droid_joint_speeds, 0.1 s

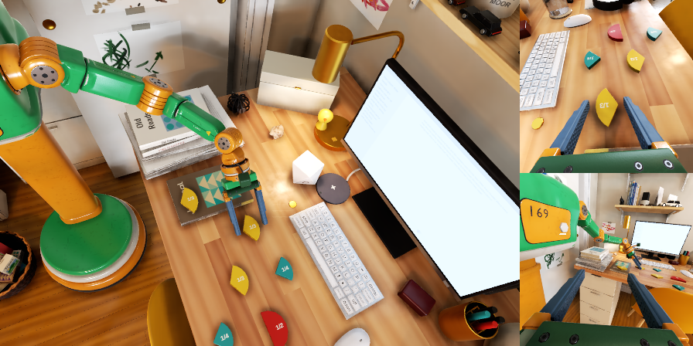R joints 35 38 -26 81 131 -95 100, 314 -58 200, -33 94 -11, 94 33 1, 80. L joints 5 56 13 56 -98 49 -47, 417 498 20, 69 2 -72, 0 -100 -2, 64. Torso joints 727. Camera 676 301 812, -42 31 -85, 41 90 12

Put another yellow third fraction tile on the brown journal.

[0.00, 0.00, 0.00, 0.00, 0.00, 0.00, 0.00, 0.00, 0.11, -0.03, -0.05, -0.13, 0.01, 0.01, -0.10, 0.51, 0.000]
